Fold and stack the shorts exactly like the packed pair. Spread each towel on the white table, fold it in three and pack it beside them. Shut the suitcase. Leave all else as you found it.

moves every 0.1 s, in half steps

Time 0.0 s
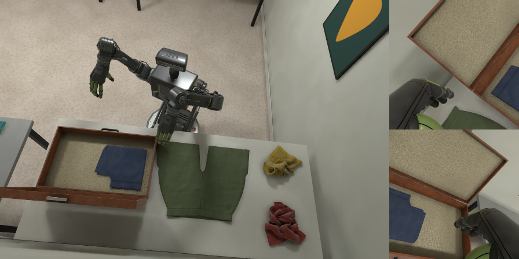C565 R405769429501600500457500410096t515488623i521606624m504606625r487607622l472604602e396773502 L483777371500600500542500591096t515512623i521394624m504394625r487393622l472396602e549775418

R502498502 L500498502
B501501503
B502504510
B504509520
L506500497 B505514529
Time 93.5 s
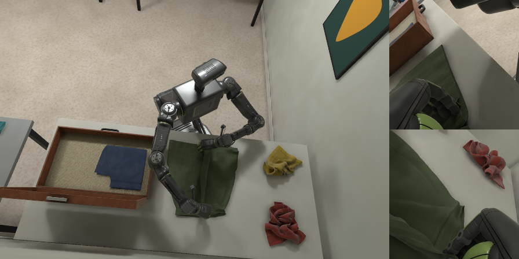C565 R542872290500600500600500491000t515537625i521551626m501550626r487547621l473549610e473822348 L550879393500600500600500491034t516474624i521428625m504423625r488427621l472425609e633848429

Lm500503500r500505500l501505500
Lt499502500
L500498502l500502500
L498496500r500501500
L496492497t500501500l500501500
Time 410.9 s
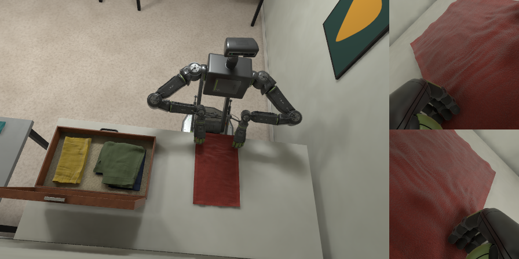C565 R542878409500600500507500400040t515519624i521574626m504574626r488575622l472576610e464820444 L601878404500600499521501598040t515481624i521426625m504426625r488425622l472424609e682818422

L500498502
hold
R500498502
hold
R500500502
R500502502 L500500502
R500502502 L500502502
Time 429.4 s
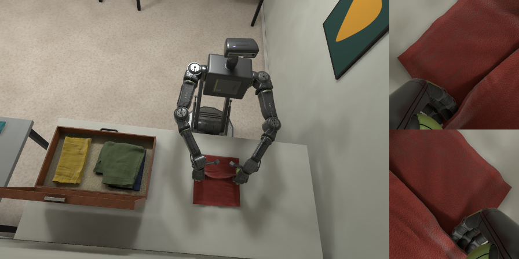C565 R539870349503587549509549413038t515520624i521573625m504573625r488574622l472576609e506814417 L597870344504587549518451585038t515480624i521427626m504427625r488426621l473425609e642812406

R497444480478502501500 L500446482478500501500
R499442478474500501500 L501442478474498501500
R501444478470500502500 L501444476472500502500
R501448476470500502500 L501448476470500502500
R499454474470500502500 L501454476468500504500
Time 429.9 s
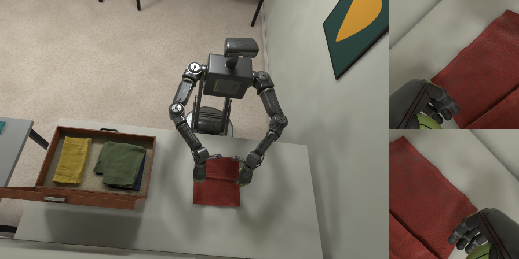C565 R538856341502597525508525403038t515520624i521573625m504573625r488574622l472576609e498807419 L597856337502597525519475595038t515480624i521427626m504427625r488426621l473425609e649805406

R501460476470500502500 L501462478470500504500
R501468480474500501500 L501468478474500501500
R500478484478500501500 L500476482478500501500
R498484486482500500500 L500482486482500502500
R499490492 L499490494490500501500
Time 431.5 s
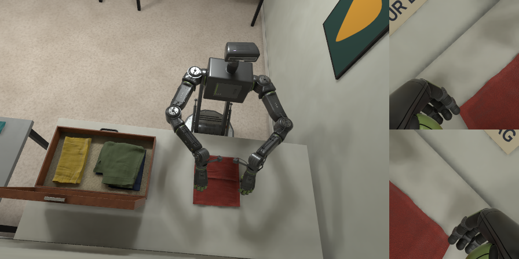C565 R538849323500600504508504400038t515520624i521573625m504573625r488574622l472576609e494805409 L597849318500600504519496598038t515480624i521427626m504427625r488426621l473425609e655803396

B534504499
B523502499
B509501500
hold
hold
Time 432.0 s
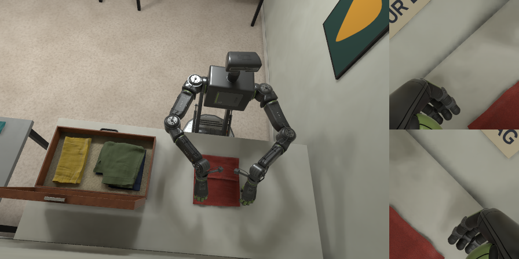C565 R538849312500600504508504400038t515520624i521573625m504573625r488574622l472576609e493804399 L597849308500600504520496598038t515480624i521427626m504427625r488426621l473425609e656802386

hold
hold
hold
hold
hold
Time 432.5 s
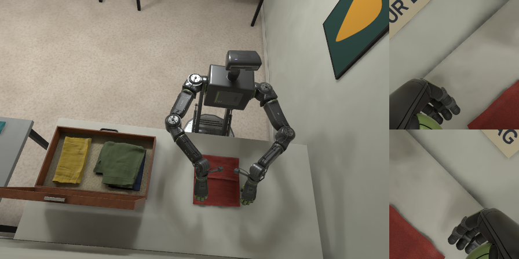C565 R538850312500600504508504400038t515520624i521573625m504573625r488574622l472576609e494805399 L597850308500600504520496598038t515480624i521427626m504427625r488426621l473425609e655803386

hold
hold
R497510496 L497510496
R495524491498500500500 L495526491498500500500
R494536489 L492536489496500501500
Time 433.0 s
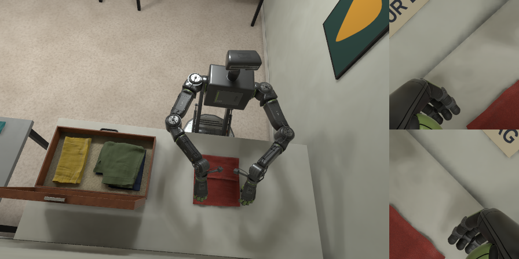C565 R538852311500600503508503400038t515520624i521573625m504573625r488574622l472576609e494806399 L596852307500600504520497598038t515480624i521427626m504427625r488426621l473425609e654804385

R492540487496500501500 L492540487
R494546489 L494546489496500501500
R494550489496500501500 L497550490
R497552492 L497552492496500501500
R497552494 L499552492
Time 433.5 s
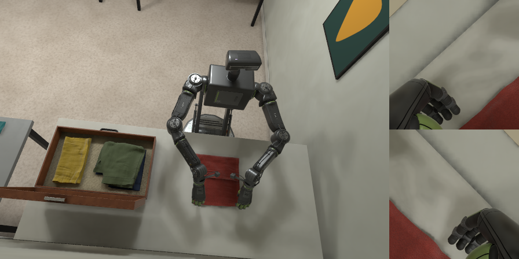C565 R536865307500600501508501400038t515520624i521573625m504573625r488574622l472576609e497813398 L595865303500600500520500598038t515480624i521427626m504427625r488426621l473425609e651812385

R499550496498500500500 L499550496
R502544498 L500544498
R500536498 L500538500e486512498
R500530500 L500530500e486508498
R500516502 L500514500e490510499
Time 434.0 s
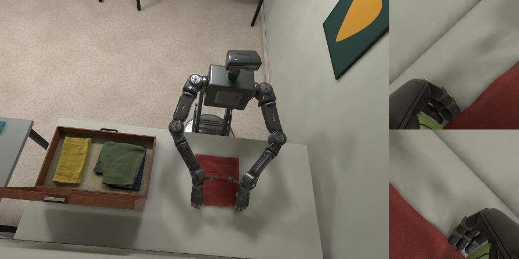C565 R536877306500600500508500400038t515520624i521573625m504573625r488574622l472576609e499820398 L595877302500600500520500598038t515480624i521427626m504427625r488426621l473425609e648817385

hold
hold
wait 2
R500500502 L500500502
R500504502 L500504502
R501504504 L501504504
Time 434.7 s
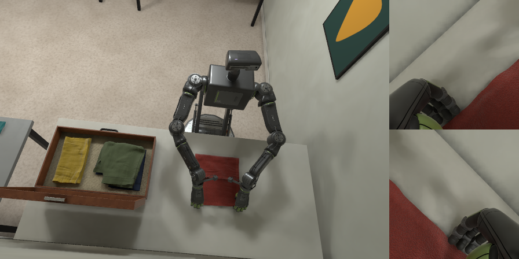C565 R536879306500600500508500400038t515520624i521573625m504573625r488574622l472576609e500821398 L595879302500600500520500598038t515480624i521427626m504427625r488426621l473425609e648818385

R501504504 L501504504
R501504504 L501504504
R500504502 L500504502
L500504502
L500504502
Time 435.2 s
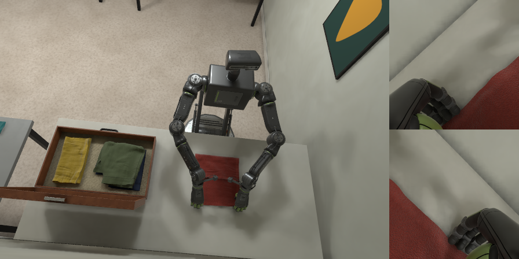C565 R536879306500600500508500400037t515521624i521573625m504573625r488574622l472576609e500821398 L595880302500600500520500598038t515479624i521427626m504427625r488426621l473425609e648818385

R499506504 L500506502
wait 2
R500506502
Rm501500501
hold
Rt500504500i500496500m500495500r500494500l500494500 Lt500494500i500506500m500504500r500505500l500505500
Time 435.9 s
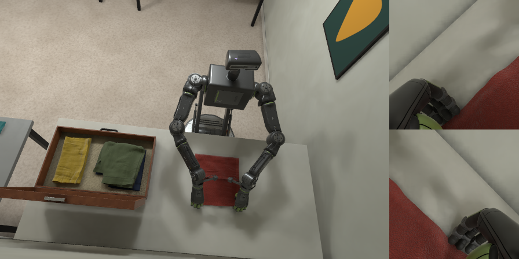C565 R536879306500600500508500400037t515521624i521573625m504573625r488574622l472576609e500821398 L595880302500600500520500598038t515480624i521427626m504427625r488426621l473425609e647818385

hold
Rt500504500i500495500m500495500r500494500l500495500 Li500506500m500504500r500505500l500505500
Rt501504500i500495500m500495500r500494500l500495500 Lt500495500i500506500m500504501r500505500l500505500
R498504502t501504500m500495500r500494500l500495500 Lt500495500i500506500m500504501l500505500
Rt501504500i500495500m500495500r500494500l500495500 Lt500495500i500506500m500505500r500505500l500505500
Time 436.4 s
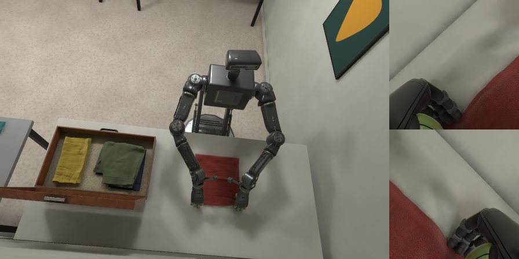C565 R536879306500600500508500400026t515524624i521566625m504565625r488564622l472567609e500821398 L595880302500600500520500598025t514475625i521436626m504433626r488434621l473433609e647818385

R498506502t500505500i500495500m500495500r500494500l500495500 L502504502t501494500i500506500m500506500r500505500l500505500
Rt500505500i500495500m500495500r500494500l500495500 Lt501494500i500507500m500506500r500505500l500505500
Rt500505500i500495500m500495500r500494499l500495500 Lt501494500i500507500m500506500r500505500l500505500
Rt500506500i500495500m500495500r500494499l500495500 Lt500493499i500507499m500506499r500505500l500505500
Rt500506500i500495500m500495500r500495500l500495500 Lt500493499i500507499m500506499r500505500l500505500
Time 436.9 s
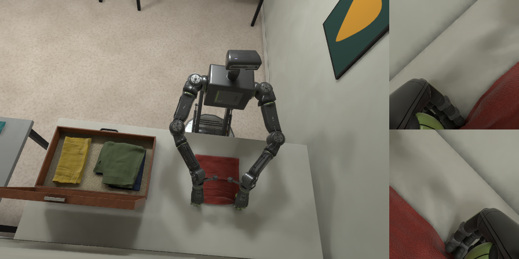C565 R536879306500600500508500400014t515529625i521559626m504557625r488554621l472559609e500821398 L595880302500600500520500598009t515468625i521446626m504442626r488442622l472441609e647818385

Rt500506500i500495500m500495500r500495500l500495500 Lt500493500i500507499m500506500r500505500l500505500
R498504502500500500500t501507500i500494500m500495500r500495500l501495500 Lt500499500i500506499r500505500l500505500
Rt501507500i500494500m500495500r500495500l501495500 Lm500507499r500505500l500505500
Rt501508499i500493499m500494499l500495500 Lm500508499r500505500l500505500
Rt500506499i500496499m500499500 Lt500495499i500501500m500506499r500505500
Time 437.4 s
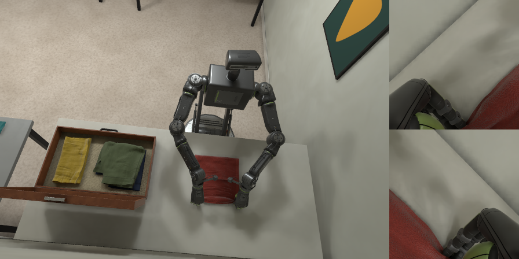C565 R536879306500600500508500400002t515534626i521552626m504551626r488547622l472551609e500821398 L595880302500600500520500598005t515469625i521451625m503447627r488450622l472449609e647818385

Rt502519494i499490497m500495498l500498500 Lt501482495i499508497m501505497
Rt503532487i498484493m501492496 Lt503469488i498515493m501508494
Rt505540480i498479490m501489494 Lt504460481i497520490m501511493
Li497520490
hold
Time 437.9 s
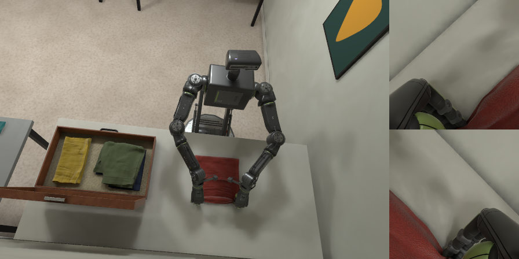C565 R537879306500600500508500400000t514537625i520551626m505550626r488547622l472549609e500821398 L595880302499600500520500598000t516464625i522450626m503452624r488453622l472451609e648818385

Ri498479490
R496506503 L502506502i497522489m502508496
Rt505539480m500489494 Lt504463482
hold
hold
Ri497478489m503490495
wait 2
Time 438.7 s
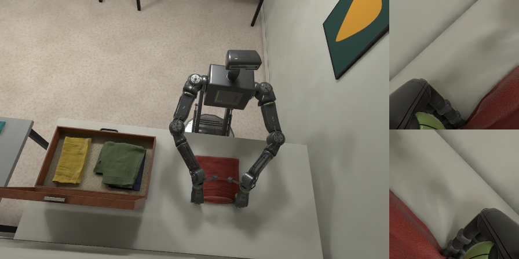C565 R536879306500600499508499400000t515537625i521551626m502548625r488546622l472549609e500821398 L595880302499600500520500598000t516464625i521449626m504452624r488453622l472451609e648819385

R499496504 L503496504500498498500
R499488506 L503486506
R499478508 L503476508
R500470512 L502468512500500500500
R500468516 L502464516
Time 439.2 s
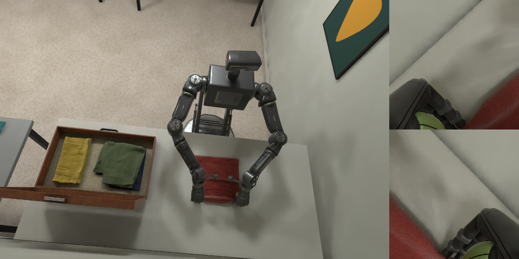C565 R536875308500600500508500400000t515538625i521551626m502548625r488546622l472549609e497819399 L595875303500600500519500598000t516464625i521449626m504452624r488453622l472451609e650816385

R500468516 L502464516
R502466518 L502464516498500500500
R503464520498500500500 L503464520496500501500
R501462524494500501500 L501462526496500499500
R502460528494500501500 L502462528494500499500
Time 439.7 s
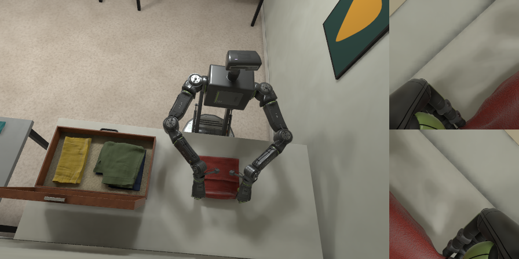C565 R537866313499600497508497400000t515538625i521551626m502548625r488546622l472549609e491816401 L595866308501600497519503598000t516464625i521449626m504452625r488453622l472451609e656812386

R502462532494500499500 L502462532494500501500e527476506
R503464536492500499500e472482514 L503464536494500501500e531478506
R501470540492500501500 L503468540492500501500
R501470540490498501500 L504472542490500501500
R502480546490500501500 L504480546490500499500
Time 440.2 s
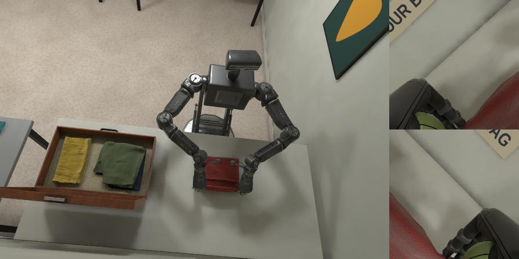C565 R537857322499599488509489401000t515538625i521551626m502548625r488546622l472549609e482812406 L596857318500599488519511598000t516464625i521449626m504451625r488453622l472451609e665807389

R503480550488500500500 L503478550488500500500
R503482554488500500500 L503480554488500502500
R504484556488500502500 L504484556488500502500
R504488556488500502500 L504492556488500500500e526502515
R503496554488500500500 L505498554488500500500e522504513
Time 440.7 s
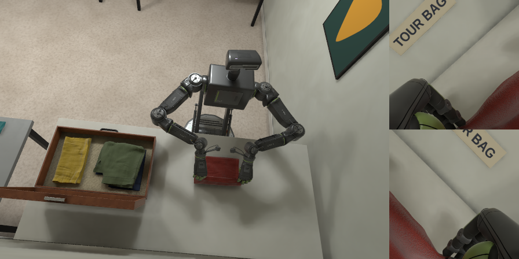C565 R538853336498597476508477403000t515538625i521551626m502548625r488546622l472549609e473813413 L597853332499597476518524595000t516463625i521449626m504451625r488453622l472451609e674807393

R503506552488500502500e490508513 L503506552488500500500e522508513
R503514552488500502500e481514521 L503514550488502502500e518516512
R501518550486500500500e481520523 L502518548486502502500e516520512
R503522550486500500500 L504522548486500500500e509524509
R502524548488500502500 L502524546488500500500e507526507
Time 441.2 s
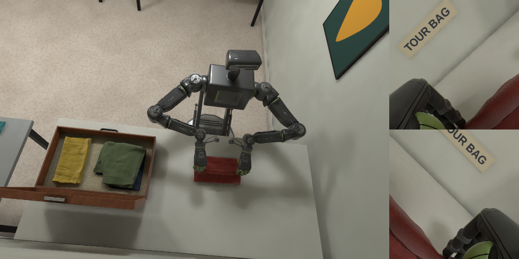C565 R539858350498593464508464407000t515538625i521552626m502549626r488546622l472549609e467817419 L597858345498593464519536591000t516463625i521448626m504451625r488453622l472451609e679812396

R502524544488500502500 L504526542488500502500e505526507
R501524540488500502500 L503526540490500501500
R503522538490500501500 L503524538490500501500
R503524534492500501500 L503522534490500499500
R502526532492500501500 L502524532492500499500
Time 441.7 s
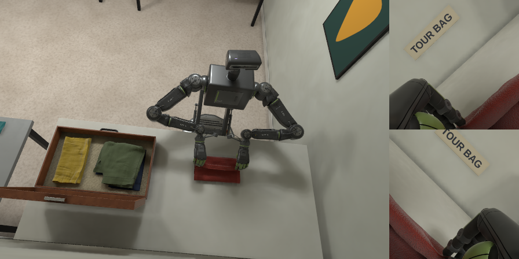C565 R539865359496589455509456411000t515538625i521552626m502549626r488546622l472549609e465824423 L598865354497589455518545587000t516463624i522448626m504451625r488453622l472451609e680819398

R502524530492500499500 L500524528492502501500
R501524526492500501500 L500526526492502501500
R501524524492500501500 L501524524492500501500
R501522522494500501500 L503522522494500501500
R501520520494500501500e501512506 L503520520494500501500e494514501
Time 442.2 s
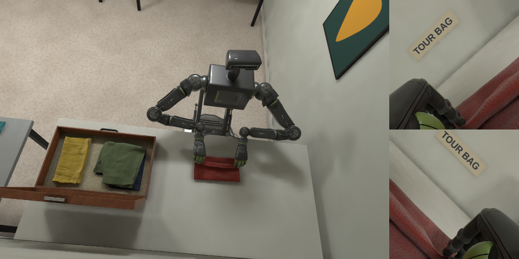C565 R539872365496586449509450414000t515538625i521552626m502549626r488546622l472549609e465831427 L598872361496586449518551584000t516463624i522448626m504451625r488453622l472451609e680826400

R500518516494500501500 L502518516e494512501
R501508510 L499508510498500498500
L501502504
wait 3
R500498502
hold
L502498500
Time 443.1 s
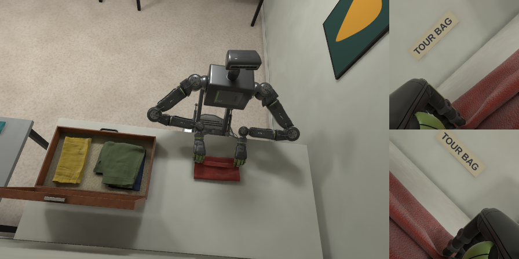C565 R540874367496585447509448415000t515538625i521552626m502549626r488546622l472549609e465832427 L598874362497585448519552583000t516463624i522448626m504451625r488453622l472451609e679828400

hold
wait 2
Rt504533484i498481491m503492495r500503500l500502500 Lt503469485i497520491m501506496r500497500l500498500
Rt502514494i499499499m502503499r499509501l498509501 Lt501487494i499504497m500494499r500493500l498491501
Rt501491499i500514500m501519500r499521501l499521501 Lt499509499i499486499m500486500r499475502l499480501
Rt500481500i500518500m501521500r500522501l499522500 Lt499517500i499481499m500482500r499473502l500479500
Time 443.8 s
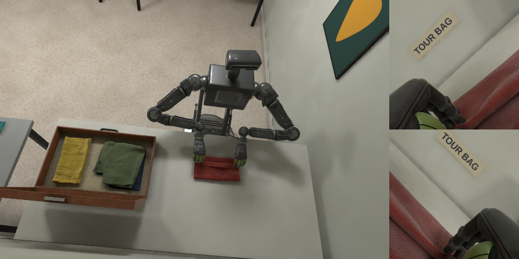C565 R540874367496585448509448415002t516540623i521557627m503556625r487557623l471559610e465832428 L598874362497585448519552583003t516462623i522444626m504444625r487443622l470441610e679828400

Rt499477500i500518499m501519499r501513499l502515499 Lt499521501i499482499m500485500r500483500
Rt499487501i500510499m501509500r501508499l501508499 Lt500512501m500489500r501495498l501492499
Rt500496500m500503500r500504499l501504500 Lt500504500i500497500l501496499
Rt500501500
Lt500499500
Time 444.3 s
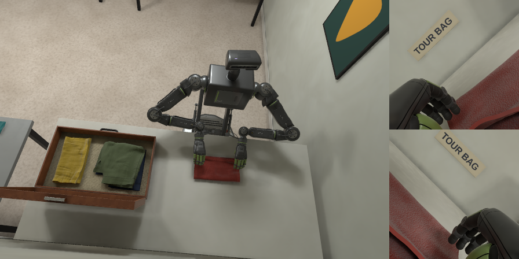C565 R540874367496585448509448415039t515520624i521574625m504574625r487573622l472576610e465832428 L598874362497585448519552583038t515480624i521427625m504427625r488426622l472425609e679828400

Ri500499500
hold
hold
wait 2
R502484512502502500500 L499484510502500502500
R503470520506502499500 L501468520504502501500
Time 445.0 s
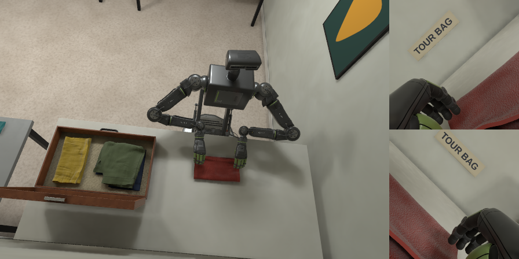C565 R540872368496586449508449414038t515521624i521573625m504574625r487573621l472576610e465832427 L598872363496586449519551584038t515480624i521427625m504427625r488426622l472425609e680827400

R503458522512502498500 L501456522512502500500
R503452520520502497500 L501450520518502500500e507460495
R500446516524500499500 L502446516524500497500e505450491
R499444510526500499500 L502444512528500496500e503446492
R500442502530500498500 L501442504530500498500e501444494
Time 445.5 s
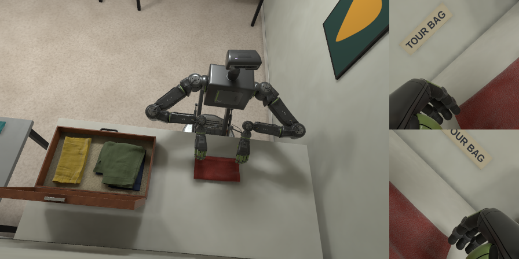C565 R540859373497594467507467406038t515521624i521573625m504573625r487573621l472576610e464823425 L599858368497594467520533592038t515480624i521427625m504427625r488426622l472425609e682817399

R501440496532500498500 L499442496530500498500e505442495
R501444490530500498500 L501444490530500498500e497448496
R500450486528500498500 L500448486528500496500
R499456478526500499500 L497456478526502497500
R500464470524500497500 L496464470524502499500
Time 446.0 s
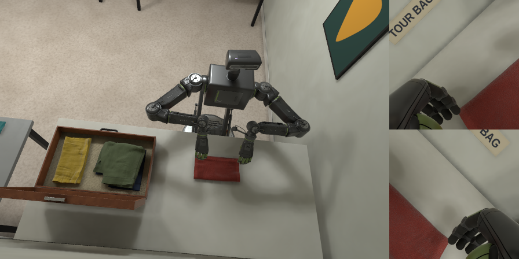C565 R540845369499600493507493400037t515521624i521573625m504573625r487573621l472576610e466810420 L598845364500600493521507598038t515480624i521427625m504427625r488426622l472425609e681804398

R499472464522500497500 L497470466522500499500
R499478466516500498500 L497478466516500500500
R499486480508500499500 L499488480508500501500
hold
hold
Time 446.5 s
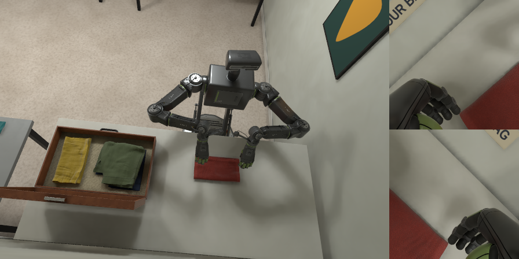C565 R540842363500600503507503400037t515521624i521573625m504573625r487573621l472576610e469807416 L598842358499600503521497598038t515480624i521427625m504427625r488426622l472425609e679801396

L501498504
hold
hold
R498500500 L500500500
R498502498 L500500500500500498500
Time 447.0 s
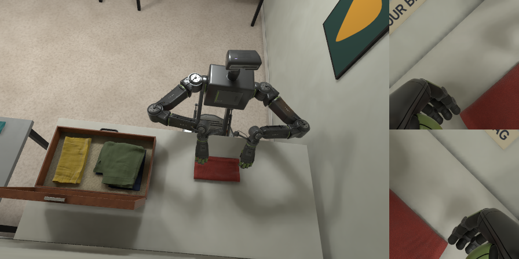C565 R540842363500600503507503400037t515521624i521573625m504573625r487573621l472576610e469807416 L598842358500600503521497598038t515480624i521427625m504427625r488426622l472425609e679801396

hold
L500498502
hold
hold
R501508490502500500500 L499508490
R501518476 L499518476502500500500
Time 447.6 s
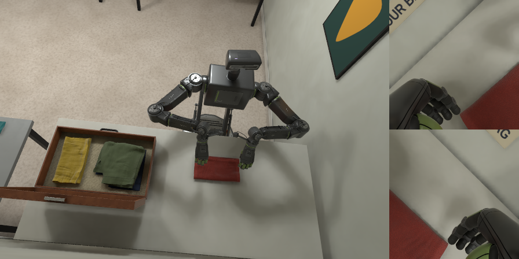C565 R540844361501600504507504400037t515521624i521573625m504573625r487573621l472576610e469808416 L598843356500600503521497598038t515480624i521427625m504427625r488426622l472425609e678802396

R502528467502500500500e515510488 L497528466504500501500
R501534464504500499500e513510488 L495534462504502501500
R501540462504500499500e513514488 L495540462
R499546462504500499500 L497546462504502499500
R499548462502500500500 L495548462e483516490
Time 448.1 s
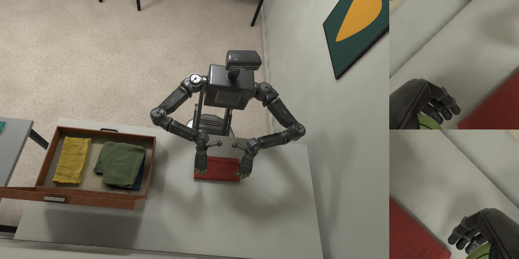C565 R540855350501600508507508401037t515521624i521573625m504573625r487573621l472576610e473812413 L597855345500600508522492597038t515480624i521427625m504427625r488426622l472425609e675807394

R499552464502500500500 L495552464502500500500
R500554468502500500500 L496554468502500500500
R498556472 L496556472502500500500
R498554482502500500500 L499554480
R499548490 L499548490500500500500
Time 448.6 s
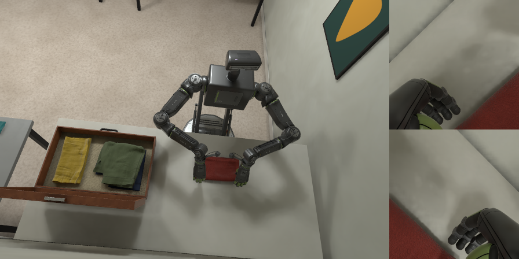C565 R539870343501599511507511401037t515521624i521573625m504573625r487573621l472576610e477819410 L596870338501600510522490597038t515480624i521427625m504427625r488426622l472425609e670814392

R499542496 L499540496
R500534500 L500534500
R500518502 L500518502
L500504502
hold
hold
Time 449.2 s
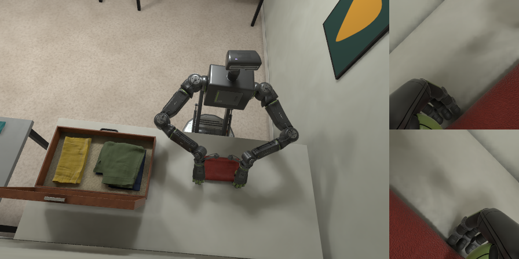C565 R539877342501599511507510401037t515521624i521573625m504573625r487573621l472576610e478823411 L596876337501600510522490597038t515480624i521427625m504427625r488426622l472425609e670818392

hold
hold
R500494502 L500496502
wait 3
R500500502 L500498502
R500502502 L500500502
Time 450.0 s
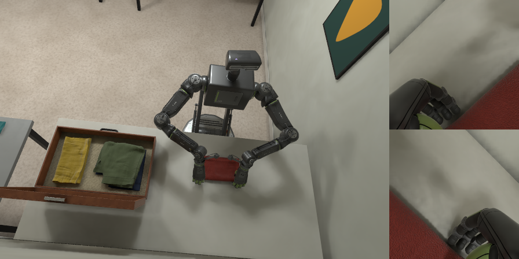C565 R539876342501599510507510401037t515521624i521573625m504573625r487573621l472576610e478823411 L596876337501600510522490597038t515480624i521427625m504427625r488426622l472425609e670818392

R500504502 L500504502
R500504502 L500504502
R500504502 L501504504
R501502504 L501504504
R501502504 L500504502
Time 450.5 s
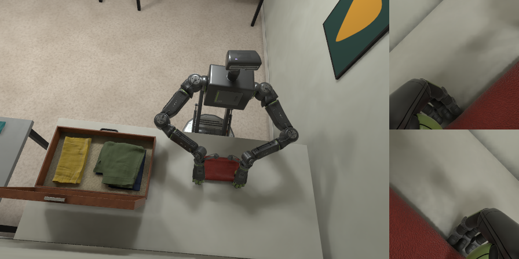C565 R539878342501599510507510401037t515521624i521573625m504573625r487573621l472576610e478823411 L596878338501600510522490597038t515480624i521427625m504427625r488426622l472425609e670818392

R500504502 L500504502
R500504502 L501504504
R501504504 L501504504
R501504504 L500504502
R500504502 L500504502
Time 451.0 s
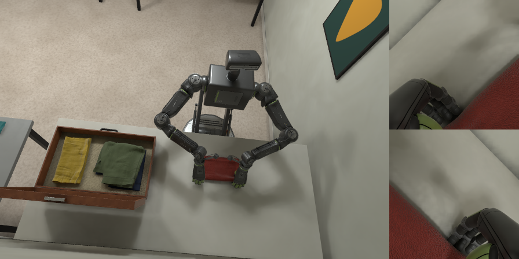C565 R539879343501599510507510401037t515521624i521573625m504573625r487573621l472576610e478824411 L596879338501600510522490597037t515479624i521427625m504427625r488426622l472425609e670819392

Rt501499501
L500502502
Rt501499501
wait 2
Rt500506500i500495500m500495500r500495500l500497500 Lt500496500i500504500m500504500r500505500l500506500
R501504504
Rt500506500i500495500m500495500r500495500l500497500 Li500505500m500504500r500505500l500506500
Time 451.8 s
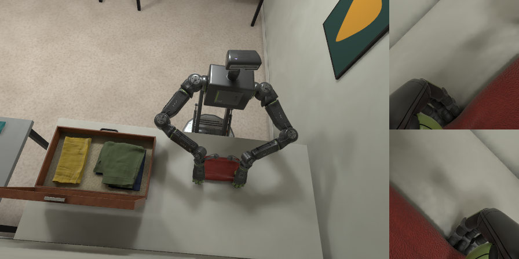C565 R539879343501599511507510401032t514523625i521569625m504570625r487570621l472574610e478824411 L596879338501600510522490597033t515478624i521430625m504429625r488430622l472429609e669819392

Rt501507499i500495500m500495500r500495500l500496500 Lt500496500i500505500m500504500r500505500l500505500
Rt501508499i500495500m500495500r500495500l500496500 Lt500496500m500504500r500505500l500505500
Rt501503499i500495500m500495500r500495500l500495499 L500502500t500495500i500505500m500504500r500505500l500505500
Ri500494500m500494500r500495500l500494499 Lt500495500i500505500m500504500r500505500l500505500
Ri500494500m500494500r500495500l500494500 L500504500t500494500i500505500m500504500r500505500l501505500
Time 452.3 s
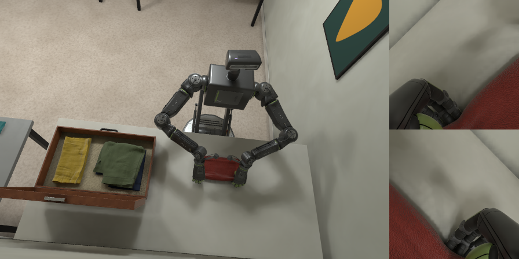C565 R539879343501599511507511401023t514525625i521562626m504563626r487562622l472567609e478824411 L596879338501600510522490597025t514476625i521437625m504435625r488438622l472437609e669819392

Rt501501500i500494500m500494500r500495500l501495500 Lt501493500i500505500m500504500r500505500l501505500
R500506502i500493499m500494499r500495500l501495500 Lt501498499i500506499m500505500r500505500l500505500
Ri500493499m500493499r500495500l500495500 L502504502t501498499i500506500m500505500r500505500l500504500
Ri500493500m500494500r500495500l500496500 Li500506500m500505500r500505500l500505500
Ri500494500m500494500r500495500l500495500 Li500506500m500505500r500505500l500505500
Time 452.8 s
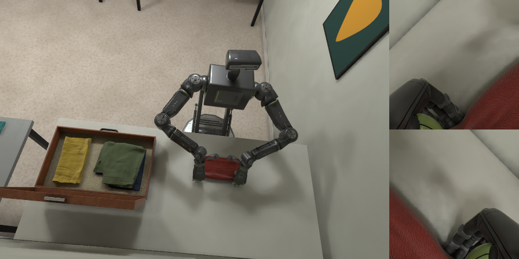C565 R540879342501599510507510401017t514523625i521555626m504555626r487554622l472559609e478824411 L596879338501600510522490597019t515476625i522443626m504442625r488445622l472445609e669819392

R499504504i500492498m500494499r500494500l500495500 Li499507499m500505500r500506500l500505500
Rm500493499r500494500l500495500 Li499507499m500505500r500506500l500505500
Rt502518496i499490496m501495497l500493500 Li500507499m500506500
Rt503532490i498485493m501493495 Li500506498m500506500
Rt504541484i497480490m501491494 Lm500506499
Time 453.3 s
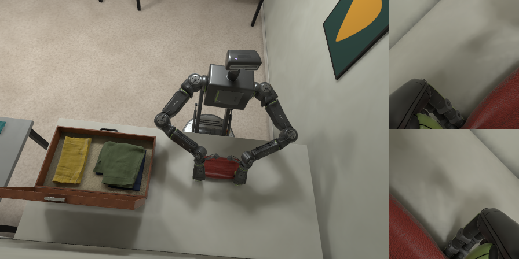C565 R540879343501599511507510401007t515527624i520550625m504549624r487547622l472550609e478824411 L596879338501600510522490597012t514476625i522450626m504449626r487452622l472451609e669819392

Lt502482496i499508497m500503497
Ri501479490 Lt503469491i498515494m501506496
R498506500t504536485i498478489m501491496 L502504502500500500500t505460484i497520490m501508494
Rm501490496 Lm501510495
R498506502 Lt505464485i499521490
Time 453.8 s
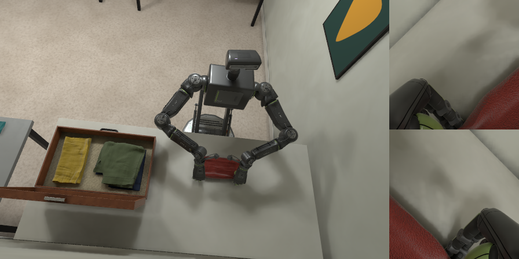C565 R540879342501599510507510401004t517530624i522550626m506549625r487547622l472549609e478824411 L596879338501600510523490597005t515470624i521451625m504450625r487452622l472451609e669819392

R498506502t503536484m499489495 Lt504464485m500511495
Lm500512494
Lt504462484m502513494
Rt503537484
hold
hold
